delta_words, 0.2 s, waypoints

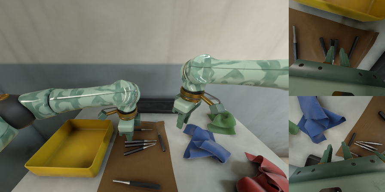R 152 292 270, 0 100 0, -76 0 -65, 31. L -60 360 261, -1 100 0, 2 0 100, 19. Base. Head 0 32. Camera 1244, 0 52 85, 100 0 0

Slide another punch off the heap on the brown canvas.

R right 0 L right 0 tipaway 0 B500500500 E499500
